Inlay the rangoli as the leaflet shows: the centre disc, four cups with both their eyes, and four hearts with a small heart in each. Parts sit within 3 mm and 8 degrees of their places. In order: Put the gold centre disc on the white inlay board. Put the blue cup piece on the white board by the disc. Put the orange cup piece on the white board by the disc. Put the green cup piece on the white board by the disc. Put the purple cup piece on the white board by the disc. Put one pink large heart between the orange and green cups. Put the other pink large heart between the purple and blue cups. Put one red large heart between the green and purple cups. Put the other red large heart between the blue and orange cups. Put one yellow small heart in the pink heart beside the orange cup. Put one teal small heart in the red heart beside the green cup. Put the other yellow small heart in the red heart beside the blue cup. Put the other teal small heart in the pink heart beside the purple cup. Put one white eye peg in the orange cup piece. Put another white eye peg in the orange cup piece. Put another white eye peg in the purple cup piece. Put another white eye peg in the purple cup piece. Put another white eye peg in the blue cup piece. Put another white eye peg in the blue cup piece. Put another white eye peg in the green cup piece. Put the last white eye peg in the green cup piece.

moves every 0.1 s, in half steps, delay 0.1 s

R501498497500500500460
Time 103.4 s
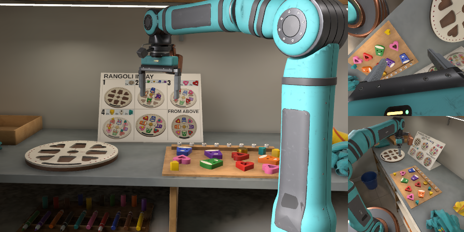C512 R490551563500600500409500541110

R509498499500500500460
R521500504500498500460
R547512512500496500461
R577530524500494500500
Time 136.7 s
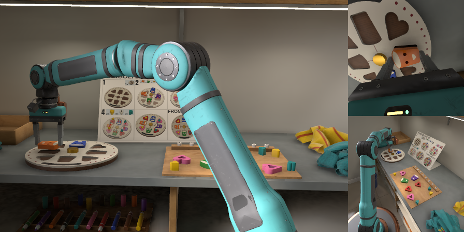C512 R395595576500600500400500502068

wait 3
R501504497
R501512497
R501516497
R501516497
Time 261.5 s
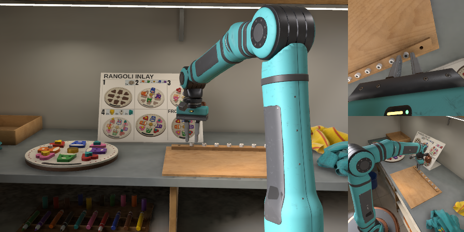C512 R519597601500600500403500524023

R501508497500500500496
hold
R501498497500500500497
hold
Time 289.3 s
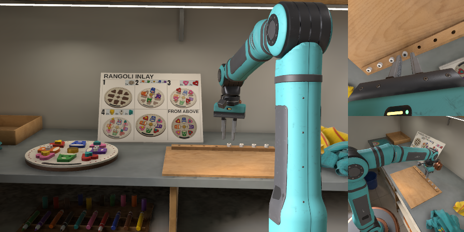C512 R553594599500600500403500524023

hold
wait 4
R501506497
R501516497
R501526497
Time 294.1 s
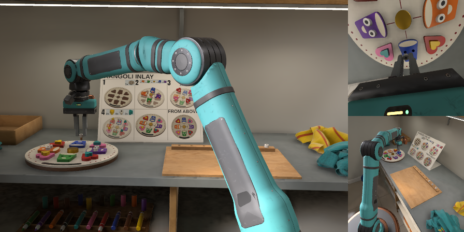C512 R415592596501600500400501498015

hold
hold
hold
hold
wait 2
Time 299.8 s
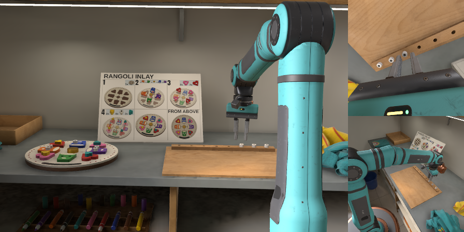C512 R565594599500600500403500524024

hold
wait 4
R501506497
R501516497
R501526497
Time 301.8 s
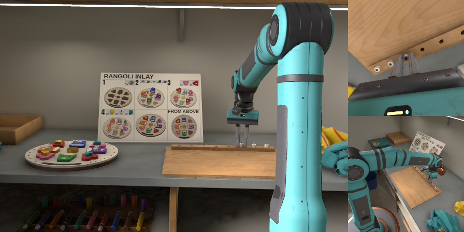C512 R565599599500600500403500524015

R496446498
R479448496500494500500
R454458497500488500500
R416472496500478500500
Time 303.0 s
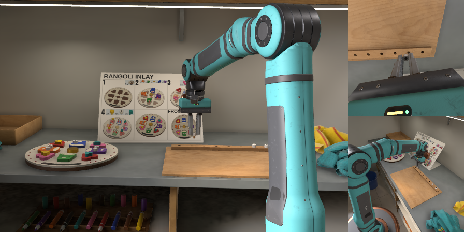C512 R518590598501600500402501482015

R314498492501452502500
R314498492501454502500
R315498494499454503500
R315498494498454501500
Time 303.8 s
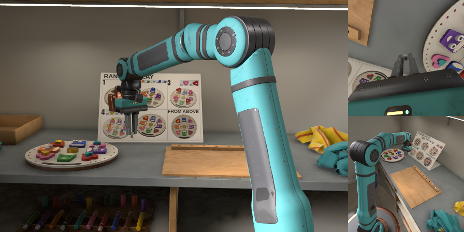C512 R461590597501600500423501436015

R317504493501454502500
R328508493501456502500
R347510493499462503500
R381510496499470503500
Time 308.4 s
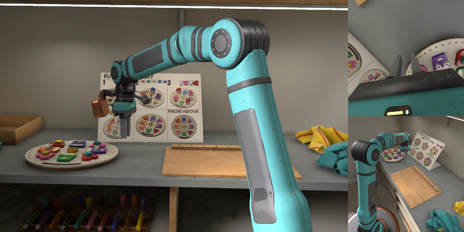C512 R466593597500600500476500403023

R696496500
R696496500
R696496500
R696498500
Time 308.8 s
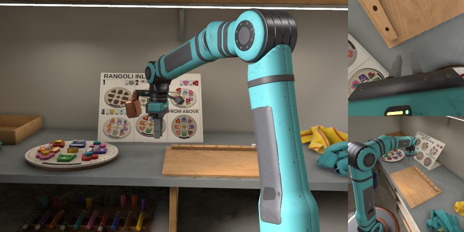C512 R496592598499600500476500403023

R694498501
R696496500
R696496500
R696496500
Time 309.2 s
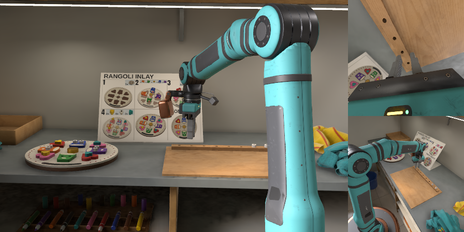C512 R522593598499600500476500403023

R697500502
R692502502
R682506501
R662506502
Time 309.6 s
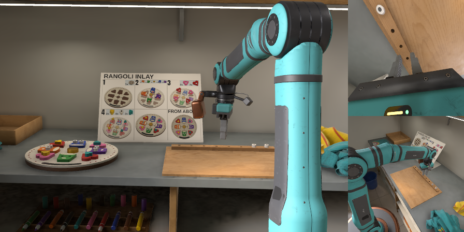C512 R556593598499600500476500403023

R626504500
R589502501
R551500500
R525500499
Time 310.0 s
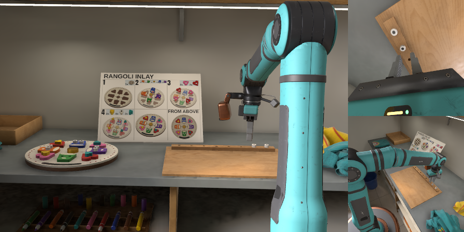C512 R575594599499600500476500403023

hold
hold
hold
hold
hold
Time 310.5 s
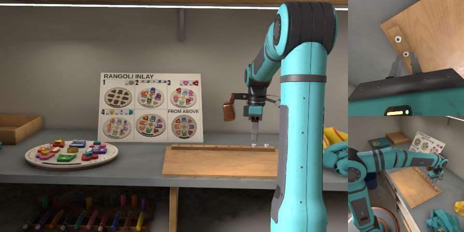C512 R577594599500600500476500403023

hold
R501506497
R501516497
R501526497
R502528499
R500524500
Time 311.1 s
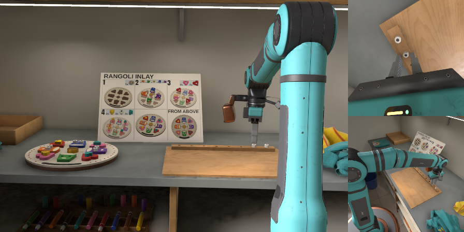C512 R577596599500600500476500403023

R499516498500500500497
R499508498
R501502497500500500497
hold
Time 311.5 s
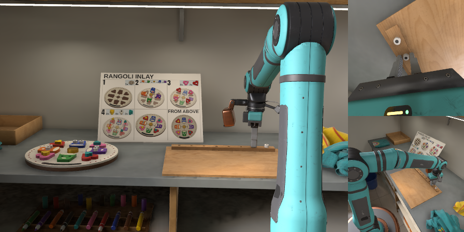C512 R577600599500600500476500403017

R501498497501500502497
R501498497
R501496497
R501486497
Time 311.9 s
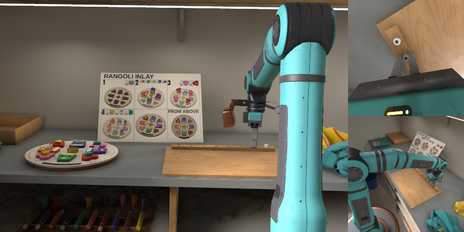C512 R577600599500600500476500403015

R501474497
R499458498
R496448498
R480448493
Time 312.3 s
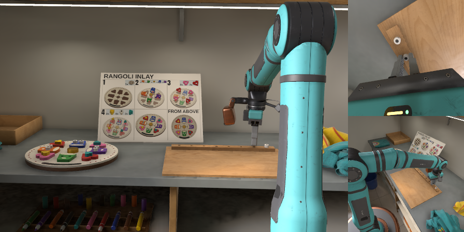C512 R577596599500600500476500403015

R457456486500502500500
R417470475500504500500
R382482466500506500500
R352492458500508500500
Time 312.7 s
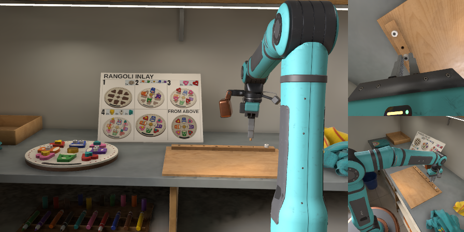C512 R569590597500600500474500403015

R332498453500508500500
R323498449500508500500
R318498448500508500500
R318498448501508502500
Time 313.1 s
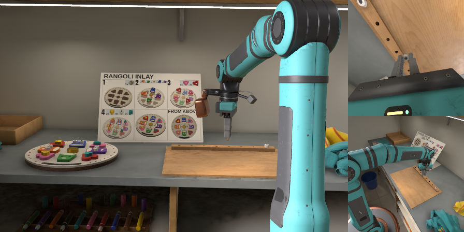C512 R544590590501600500470500404015

R318498448499508503500
R318498448499510503500
R315498447499510503500
R315498447499510503500
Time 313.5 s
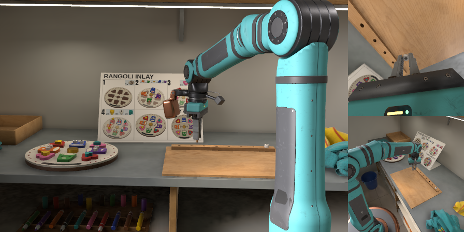C512 R519590583501600500467500406015

R315498447499508503500
R317498446499508503500
R318498448501508502500
R317498446501510502500
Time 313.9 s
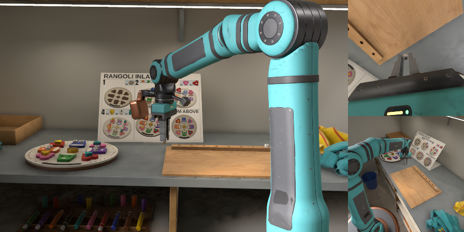C512 R487590575501600500462500408015

R318498448501510502500
R315498447499510503500
R316498449499508503500
R316502449498508501500
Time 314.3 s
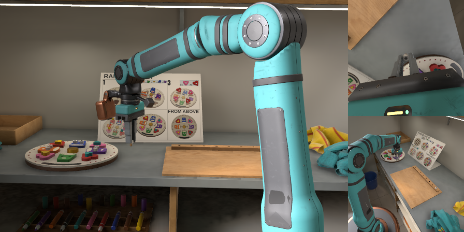C512 R463590568501600501457501410015

R318506448498508501500
R329510451498508501500
R348512455499508503500
R384510465
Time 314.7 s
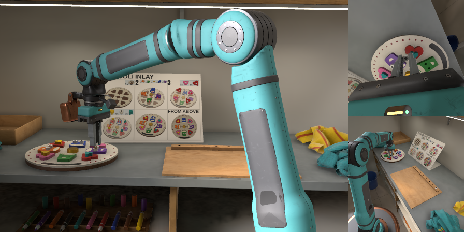C512 R432591559501600500453500412015

R417508475
R454504485
R477500493
R493498497500502500500
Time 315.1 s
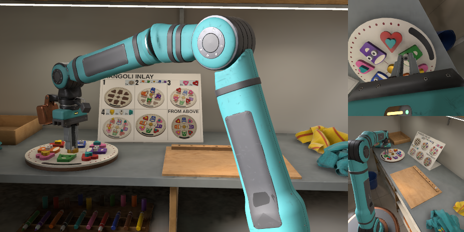C512 R419592556500600500451500413015

hold
R501498497
hold
hold
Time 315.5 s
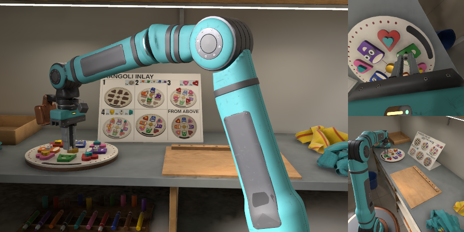C512 R418592555500600500451500413015

R499504498
R499510498501498502500
R499514498501484502500
R499514498500470500500
R499514498500458500500
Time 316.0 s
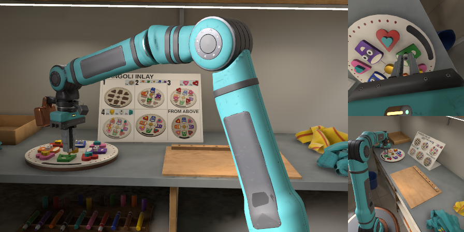C512 R418594555500600500454500411015

R499514498500454500500
R501508497500466500500
hold
R501502497500492500500
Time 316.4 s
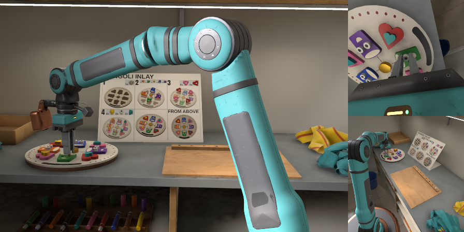C512 R418596556500600500475500403015

hold
hold
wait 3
R502504499
R502508499
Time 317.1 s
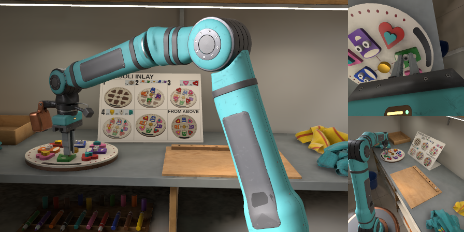C512 R418597555500600500476500403015

R502510499
R501506497500500500508
hold
hold
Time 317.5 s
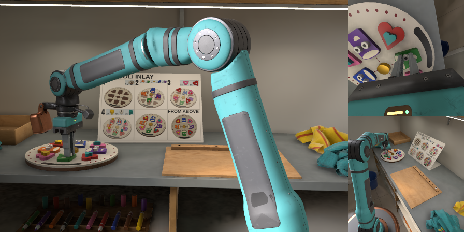C512 R418598556500600500476500403019

hold
R501496497
R501490497
R502480499
R504470500
R513464502
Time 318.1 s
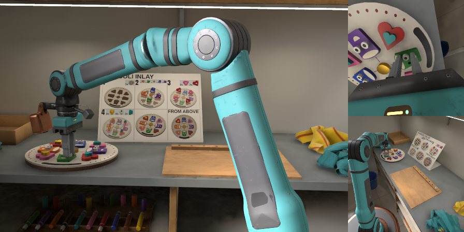C512 R418598556500600500476500403023

R536468506
R564476513
R605486524
R635492531
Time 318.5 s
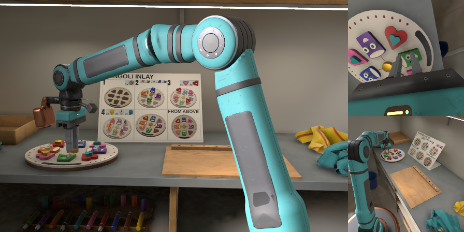C512 R422593557500600500476500403023

R659494536
R670496539
R675498540
R676498542
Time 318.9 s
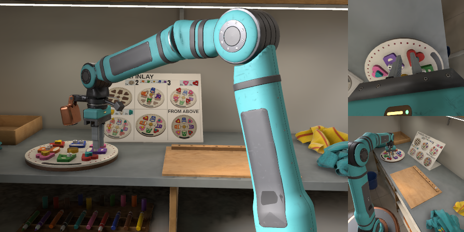C512 R444592562500600500476500403023

R676498542
R676498542
R678498541
R678498541
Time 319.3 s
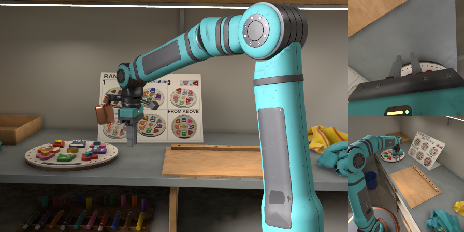C512 R474593570499600499476499403023

R678496541
R676498542
R676496542
R677498544
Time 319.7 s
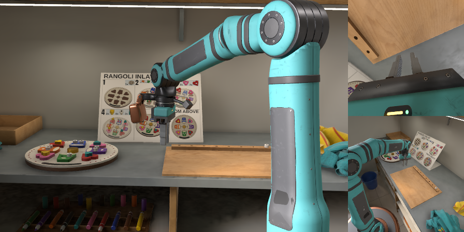C512 R498593576499600499476499403023

R679496543
R679498543
R678498541
R678498541
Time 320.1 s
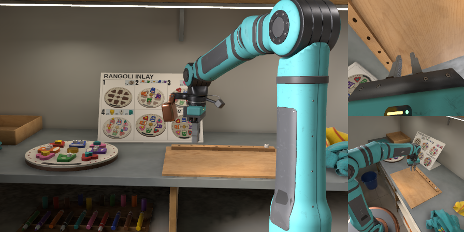C512 R525592583499600500476499403023

R679496543
R679496543
R677498544
R676502542
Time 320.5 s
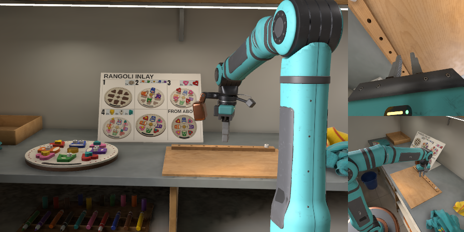C512 R552592589499600500476499403023

R665506539
R649508535
R616506527
R581504519
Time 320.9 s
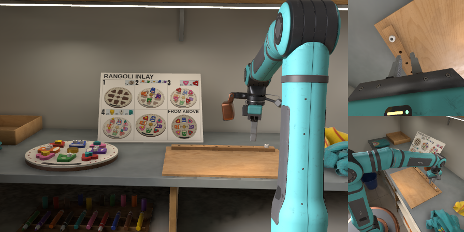C512 R578593596499600500476499403023

R546500510
hold
R508498502
hold
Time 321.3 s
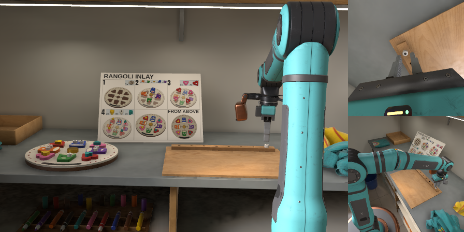C512 R588594598500600500476500403023

hold
hold
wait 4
R501508497
R501516497
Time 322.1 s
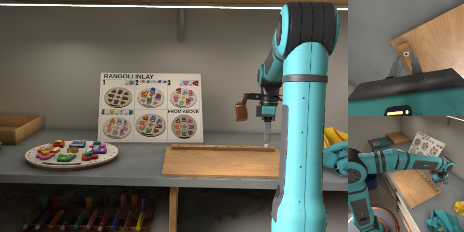C512 R588594599500600500476500403023

R501526497
R501528497
R501524497
R499518498500500500497
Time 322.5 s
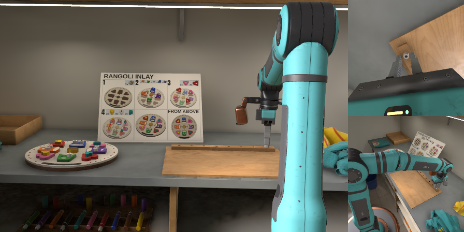C512 R588598598500600500476500403023

hold
R499502498500500500497
hold
R501498497503500501497
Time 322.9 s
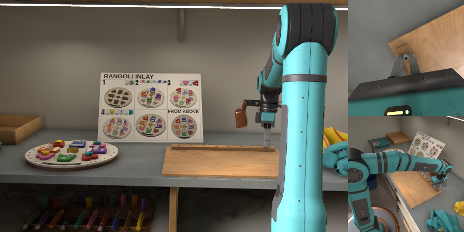C512 R588600598500600499476500403017

hold
R501496497
R501486497500500500500
R501474497
